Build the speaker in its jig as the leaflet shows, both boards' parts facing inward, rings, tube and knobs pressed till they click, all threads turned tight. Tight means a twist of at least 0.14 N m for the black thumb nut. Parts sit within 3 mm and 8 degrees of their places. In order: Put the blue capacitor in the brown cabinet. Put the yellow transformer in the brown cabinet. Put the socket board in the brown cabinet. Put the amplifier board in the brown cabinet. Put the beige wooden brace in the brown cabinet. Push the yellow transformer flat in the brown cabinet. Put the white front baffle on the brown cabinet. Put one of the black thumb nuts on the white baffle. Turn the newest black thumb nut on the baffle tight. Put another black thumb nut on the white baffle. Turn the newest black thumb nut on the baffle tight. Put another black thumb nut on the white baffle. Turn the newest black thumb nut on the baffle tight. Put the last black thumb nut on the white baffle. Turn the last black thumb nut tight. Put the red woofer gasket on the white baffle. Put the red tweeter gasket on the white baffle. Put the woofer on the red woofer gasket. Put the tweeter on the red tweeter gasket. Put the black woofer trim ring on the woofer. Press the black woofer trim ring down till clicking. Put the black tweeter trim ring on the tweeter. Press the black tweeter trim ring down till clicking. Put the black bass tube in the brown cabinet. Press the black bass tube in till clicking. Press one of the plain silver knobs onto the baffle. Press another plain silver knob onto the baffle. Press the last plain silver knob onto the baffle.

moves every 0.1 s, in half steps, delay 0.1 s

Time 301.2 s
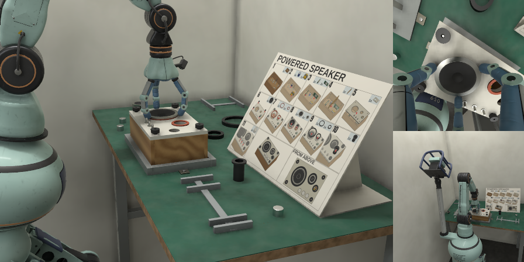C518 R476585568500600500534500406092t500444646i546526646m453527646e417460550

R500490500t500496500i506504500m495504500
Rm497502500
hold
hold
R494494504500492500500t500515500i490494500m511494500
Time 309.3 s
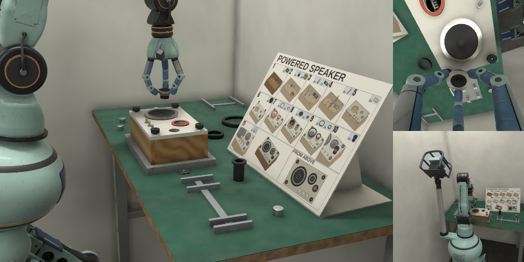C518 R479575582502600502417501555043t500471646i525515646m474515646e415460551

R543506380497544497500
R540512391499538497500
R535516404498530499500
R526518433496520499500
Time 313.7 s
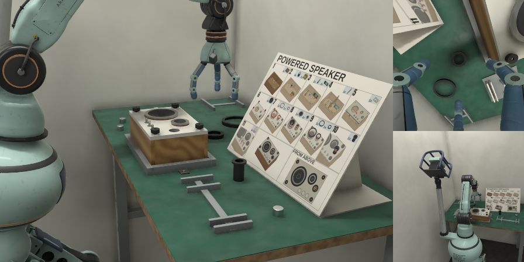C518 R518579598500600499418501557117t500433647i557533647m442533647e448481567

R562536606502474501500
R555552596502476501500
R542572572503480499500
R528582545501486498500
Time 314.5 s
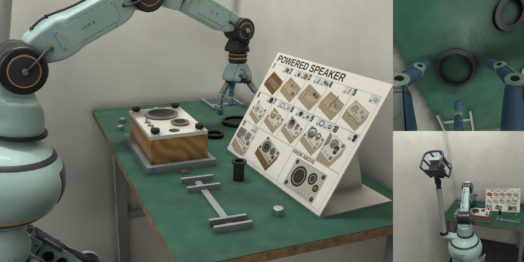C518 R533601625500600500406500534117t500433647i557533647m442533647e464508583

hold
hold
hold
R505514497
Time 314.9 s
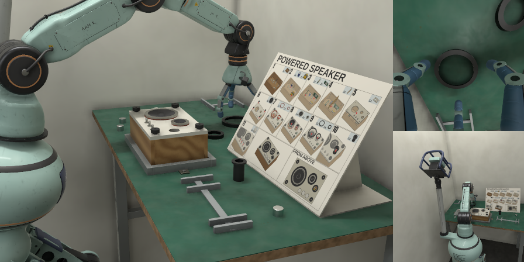C518 R533601625500600500406500534117t500433647i557533647m442533647e464508583

R510530495499500497500
R509538497
R504534501
R500522500
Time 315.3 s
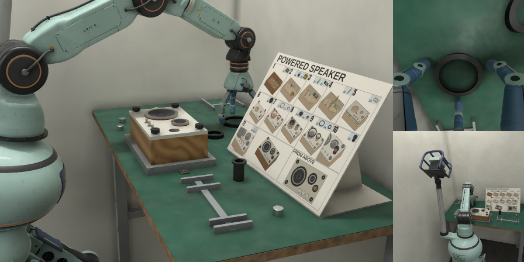C518 R535609624501600500406501534117t500433647i557533647m442533647e466512583

hold
hold
Rt500508500i496498500m504498500
hold
Rm504498500
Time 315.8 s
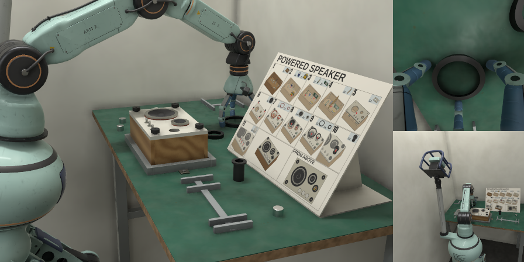C518 R535609624501600500406501534111t500439647i556532647m444532647e466512583

Rt500501500i496497500m504498500
Ri496497500m504497500
Rt500495500i496497500m504497500
Ri496497500m504497500
Ri496498500m505498500
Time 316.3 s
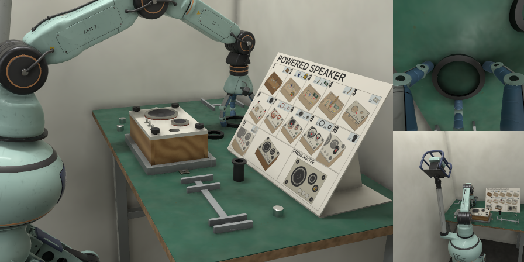C518 R535609624501600500406501534105t500437647i551529647m449529647e466512583

Ri495498500m505498500
Rt500504500i497499500m503499500
Rt500509500i492496500m508496500
Rt500514500i485492499m515492499
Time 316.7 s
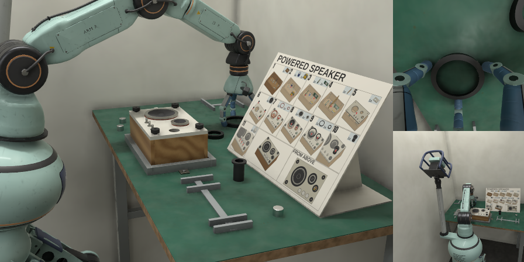C518 R535609624501600500406501534102t500437647i550528646m451528646e466512583

Rt500516500i481489499m518489499
hold
R500494500i483490499
R500478500
R497450497
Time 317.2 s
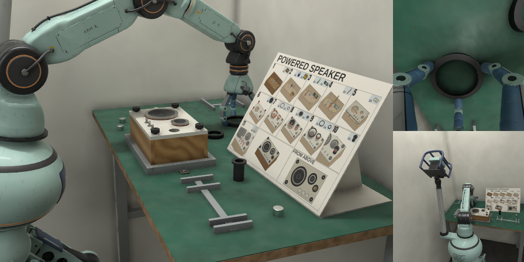C518 R535608624501600500406501534097t500440647i548528647m453527647e465512583

R490416491500502500500
R476398477500506500500
R455400456499506502500
R434418437499506502500
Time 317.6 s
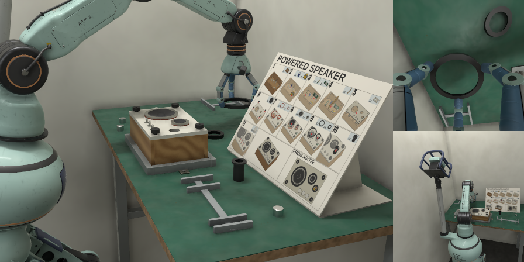C518 R529588619501600500407501537097t500440647i547528647m453527647e458495578

R420440423499508502500
R410462414499508502500
R406476408499508502500
R404486408499508502500
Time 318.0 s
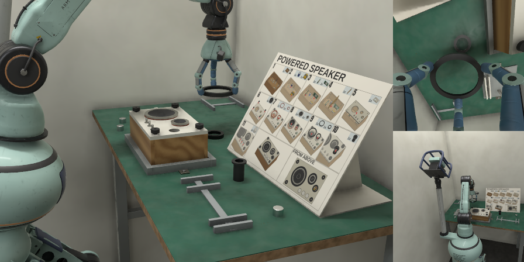C518 R511578601502600500409501542097t500440647i547528647m453527647e442475565

R404492408497508501500
R406498408497508501500
R404502406499508504500
R409508411499506504500
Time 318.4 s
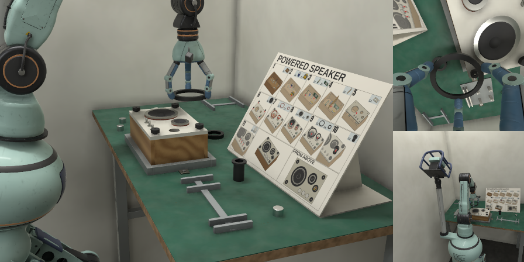C518 R490577581501600500412501548097t500440647i547528647m453527647e424463554

R418514423497504501500
R439518442497504501500
R466520468
R486516485
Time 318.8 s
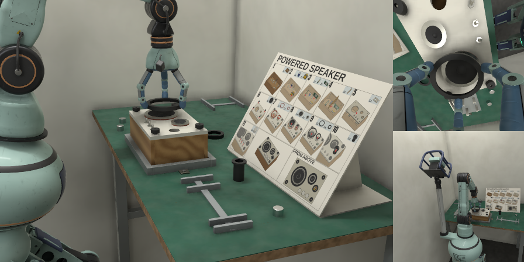C518 R476581569501600500414501550097t500440647i547528647m453527647e415460549

R496510494
hold
hold
hold
hold
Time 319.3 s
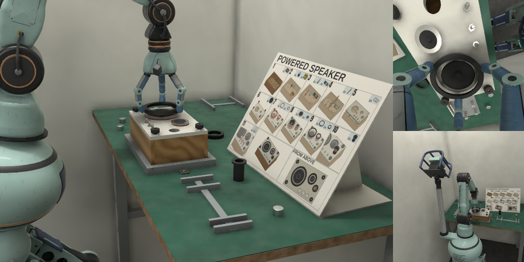C518 R476582568501600499413501550097t500440647i548528647m453527647e415460549

hold
Ri484489499
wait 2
R499500502
R496502505502500501500
R496504505
R499506504
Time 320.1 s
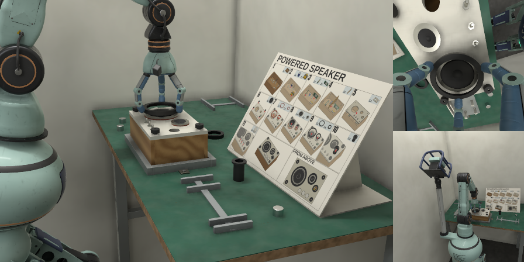C518 R475582569500600500413500550097t500440647i548527647m453527647e415460549

R499510502
R500510500
R499510497
R499512497
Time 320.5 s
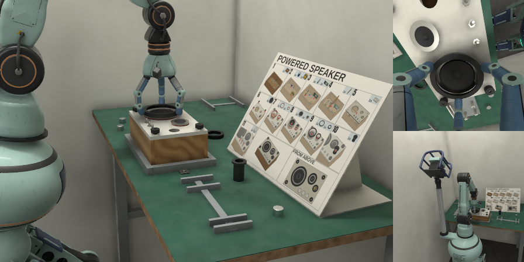C518 R475584569500600500413500550097t500440647i548527647m453527647e416460550

R500508500
hold
R500500500
hold
Rt500513500i485491499m515491499
Rt500506500i493496500m507496500
Rt500499500i501500500m499500500
R500498500t500497500i502501500m498501500
R500494500t500496500i504502500m496502500
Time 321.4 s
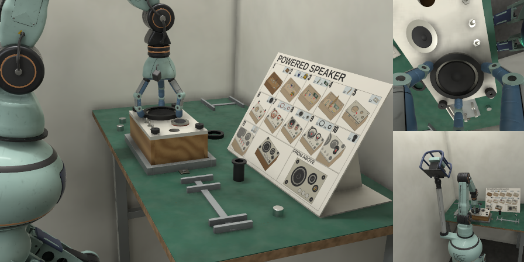C518 R475585569500600500413500550100t500438647i549528647m452528647e417460550

R500488500t500495500i506504500m493504500
R500482500t500498500
R500484500t500501500m496502500
hold
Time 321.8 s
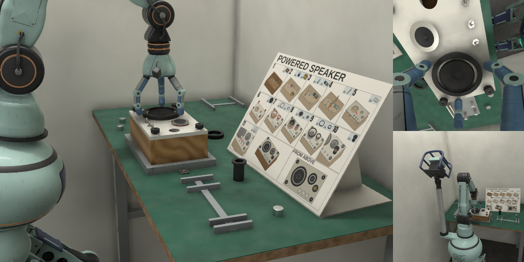C518 R475582569500600500413500550112t500434647i554531647m445531647e415460549

hold
hold
Rt500511500i493496500m507497500
R505500497t500514500i490494500m510495500
R506502496i490494500m510495500
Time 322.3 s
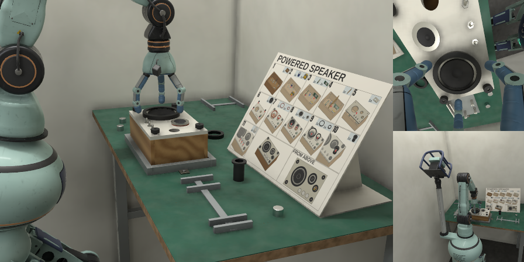C518 R475582569500600500413500550109t500438647i554531647m446531647e415460549

R503502497i491495500m509494500
Rt500502500i496498500m504498500
Rt500502500i496498500m504497500
Rt500495500i497498500m503498500
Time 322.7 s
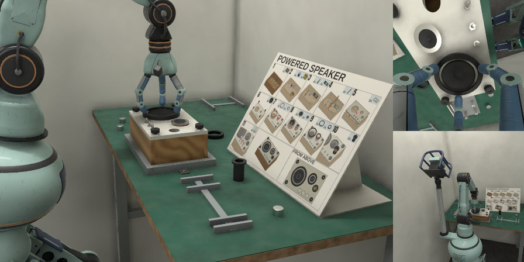C518 R476582568500600500414500550084t500450647i543525647m457525647e416460550

Rt500501500i499499500m501499500
Rt500504500i496497500m504498500
R500506500t500512499i490494498m510494498
R500510500t500501500i499500500m501500500
R500512500t500499500i503502500m497502500
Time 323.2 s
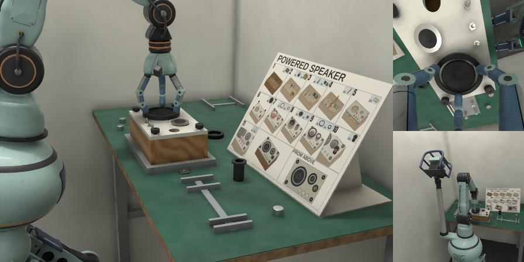C518 R476583568500600500413500550074t500454647i538522647m461522647e416460550

R500514500i506504501
R500518500t500496501i507504501m493504501
R500524500t500495501i508505501m492504501
R500526500t500494501i509505501m491504501
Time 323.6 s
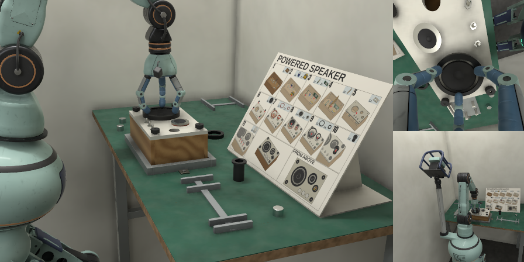C518 R476583568501600500414501550069t500456646i536521645m464521646e417460550

R498526499t500493501i510505502m490504501
R500500500t500492501i511505502m488505502
Rt500491501i512506502m487505502
Rt500498500i509504501m493503501
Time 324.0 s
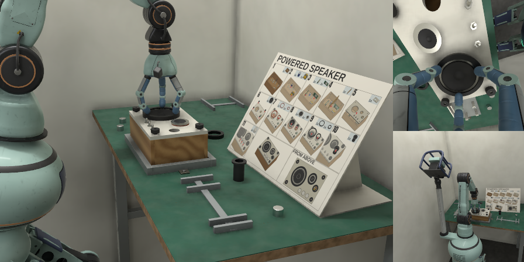C518 R476583568501600500413501550083t500450647i543525647m457525647e416460550

Rt500502500i502501500m499500500
Rt500504500i499499500m501500500
Ri495498500
R497498501t500505500i496498500m504498500
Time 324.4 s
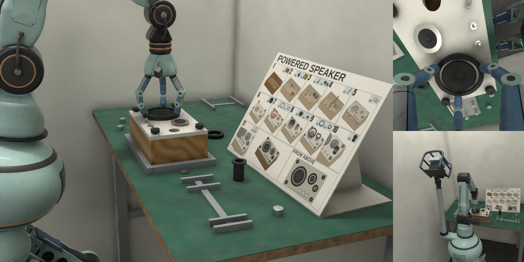C518 R476583568500600500414500550085t500451647i546526647m456525647e416460550

R499482502i500501500m505498500
R514470509500502500500i501501500
R548470528t500502500i497498500
R579480549500504500500t500506499i490494499m507496499
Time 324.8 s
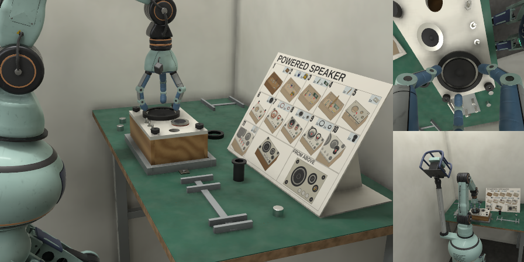C518 R479579570500600501414500551078t500456647i544526647m460523647e417460550

R603498565499506502500t500501500i496497500m501499500
R613520573500506500500i499500500m501500500
R610546569500506500500t500497500i501500500
R592570559501506498500i499500500m499501500
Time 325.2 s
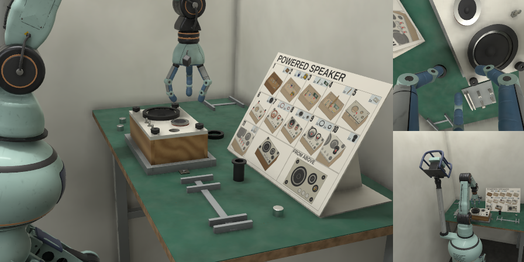C518 R501580584499600500416500554071t500457647i539523647m463521646e437471559

R562592541501506498500
R535594522
R516572509501502498500
R503542503501502498500
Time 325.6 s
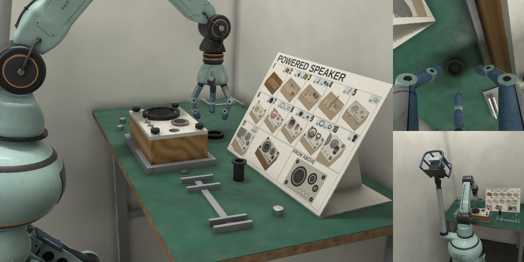C518 R513599592499600499418499557072t500456646i538522647m462522646e451483566

R500518500
R500506500
hold
hold
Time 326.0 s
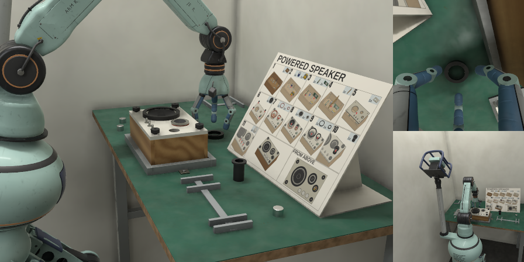C518 R513602592499600499418500558072t500456646i538522647m462522646e452484566

hold
R503514497503500499500
R508526496
R508532496
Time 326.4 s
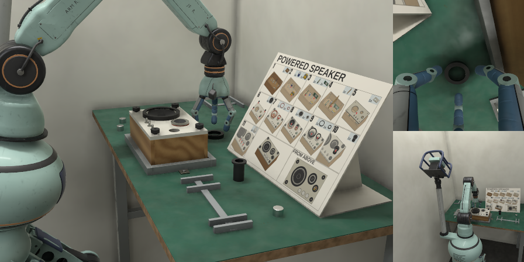C518 R514605591500600501418500558072t500456646i538522647m462522646e454485566

R503530499
R500520500
hold
hold
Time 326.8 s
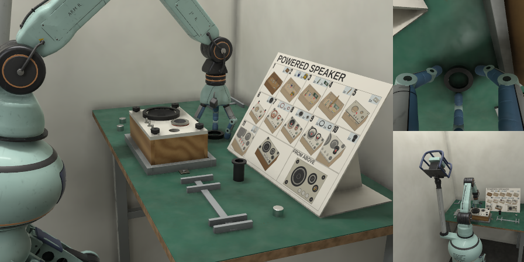C518 R514609591500600501418500558072t500456646i538522647m462522646e456487567

Rt500505500i496497500m504497500
hold
R500500500
Rt500505500i496497500m504498500
Rt500505500i496497500m504498500
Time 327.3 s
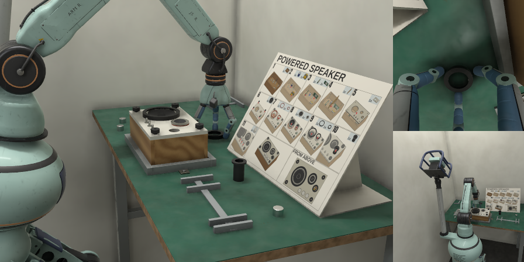C518 R514609591500600501418500558063t500461646i535520647m466519646e456487567

Rt500505500i495497500m504498500
Rt500505500i495498500m504498500
Rt500505500i495498500m504498500
Rt500501499i497499499m502499499
Rt500505499i492495498m507495498
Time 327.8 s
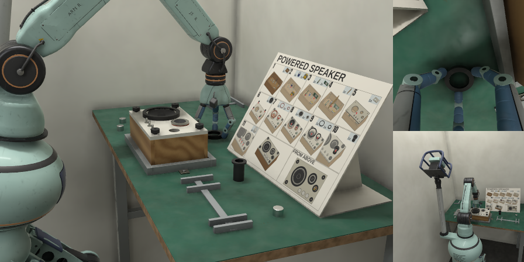C518 R514609591500600501418500558054t500466646i531518647m469518646e456487567

Rt500509497i486492495m513492496
Rt500511497i485491495m514492495
R500498500i486492495
R500486500
R498466499500502500500m513493496
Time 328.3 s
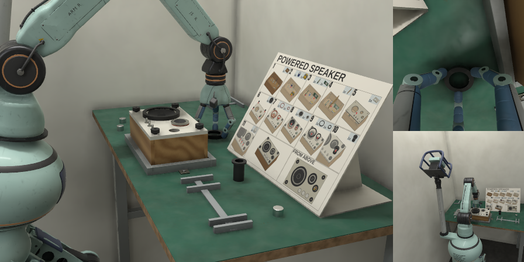C518 R514608591500600501418500558052t500467646i531517646m470517646e455486567

R496436492500508500500
R490408484500514500500
R476400463500520500500
R465404440500524500500
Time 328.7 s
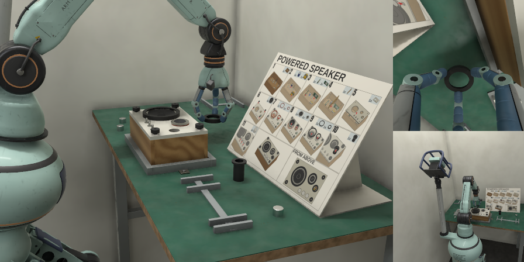C518 R512590587501600501424500566052t500467646i530517646m470517646e445476562

R453424419500526500500
R445446404499528502500
R439468396499526502500
R437484395497524501500
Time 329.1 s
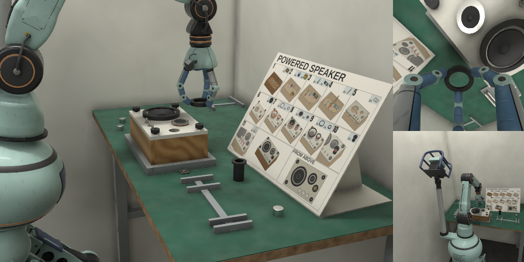C518 R500578568501600501439500579052t500467646i530517646m470517646e430465552

R441498403497522501500
R453510419497518501500
R471520448499510502500
R485522474499504502500
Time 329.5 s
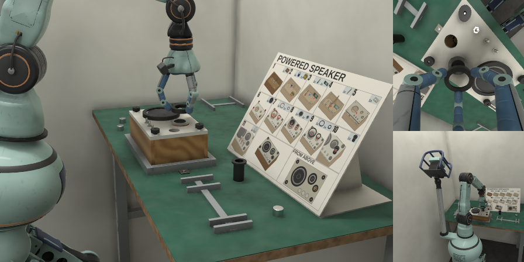C518 R490579551501600501450500586052t500467646i530517646m470517646e422462548

R497514491497502501500
R499506497
hold
hold
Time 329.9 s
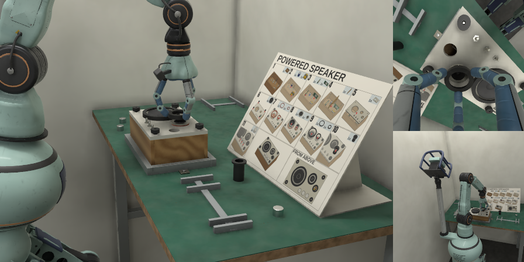C518 R489581549501600500450500587052t500467646i530517646m470517646e423462548

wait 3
R501500498
R503502499
R503506499
R503510499498500499500
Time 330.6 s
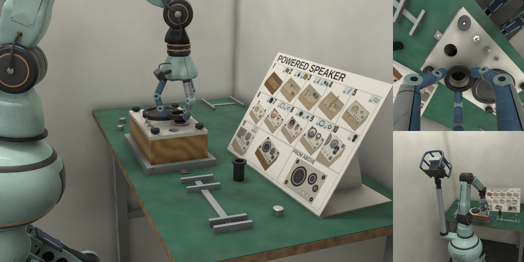C518 R489581549501600500450500587052t500467646i530517646m470517646e423462548

R500510500
R500510500
R500510500t500511496i487491496m513494496
R500512500
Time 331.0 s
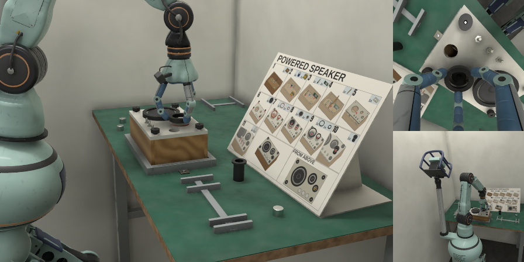C518 R489583549501600499450501587052t500467646i530517646m470517646e424463548

R500512500
hold
hold
R500500500
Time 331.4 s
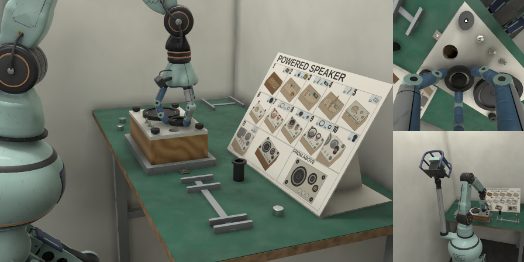C518 R490586549501600499450501587052t500467646i531517646m471518646e426463548

hold
Rt500508498i488494497m510494497
Rt500503499i495498499m504498499
Rt500499500i501500500m499500500
R500498500t500497500i503501500m497502500
R500494500t500496500i504502500m496502500
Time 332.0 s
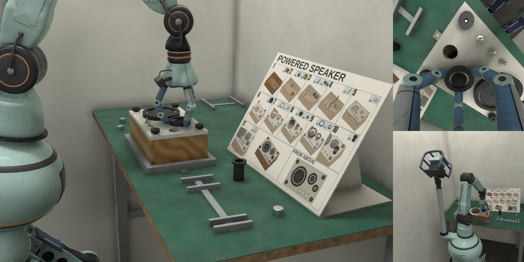C518 R489585549501600499450501587056t500465646i533518647m469518646e426463548

R500486500m497502500
R500480500t500497500
R500484500t500498500m498501500
Rt500498500i500501500
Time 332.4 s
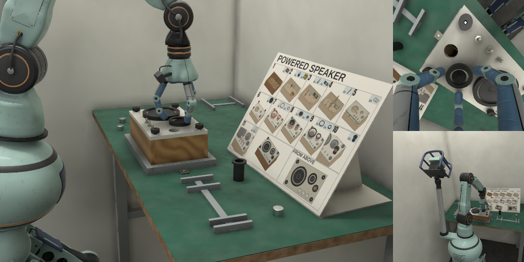C518 R489582549501600499450501587062t500462646i535519647m466520646e424462548

hold
hold
Rt500510501i490495500m509494501
R500502500501500503500t500511501i489494500
R498502499t500511500i489494500m510494500
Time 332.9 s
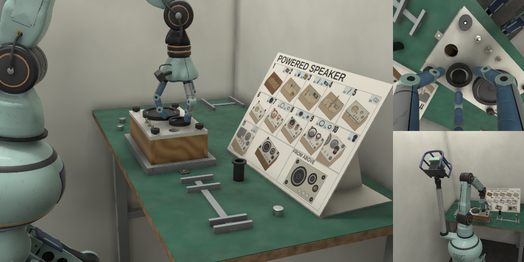C518 R489582549500600500450500587051t500467647i529517647m471517647e424462548

Rt500502499i497499499m503498499
Rt500506498i493496497m507496497
Rt500501500i498499500m502499500
Rt500505499i493496498m506496498
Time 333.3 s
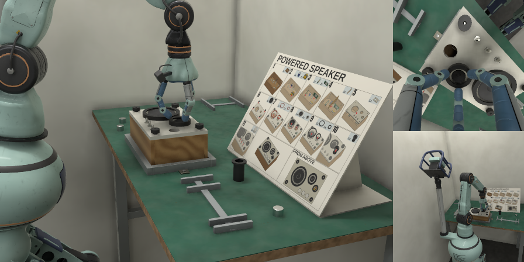C518 R489582549500600500450500587036t500474646i522513645m477513645e424462548

Rt500507498i491495497m509495497
R500502500t500502501i500500501m501499501
R500506500t500501500i499500500m501500500
R500510500t500497502i505503503m496502503
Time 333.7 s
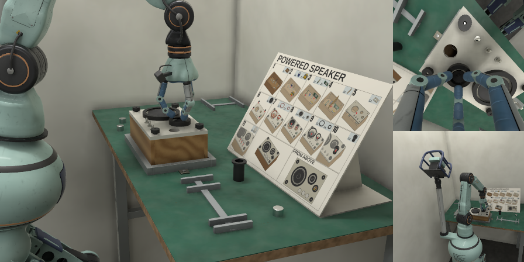C518 R489583549500600500450500587026t500478645i518510645m482510645e424462548

R500512500
R500514500m497501502
R500520500m497502502
R500524500t500497502i504502502m496502502
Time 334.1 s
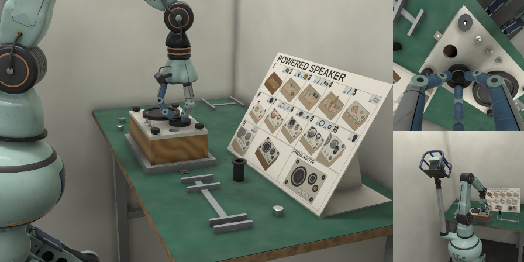C518 R489584549501600500450501587028t500478645i518511645m482511645e425463548

R499526502i505502502m495502502
R499526502501500503500i505502503
R502500501501500503500t500495502i506502503m494502502
Rt500495503m493503503
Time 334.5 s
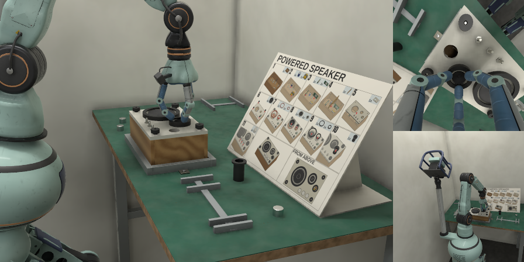C518 R489583549500600499450501587031t500476646i520512646m480512646e425463548

Rm496502502
Rt500501500i501500501m499501501
Rt500502499
hold
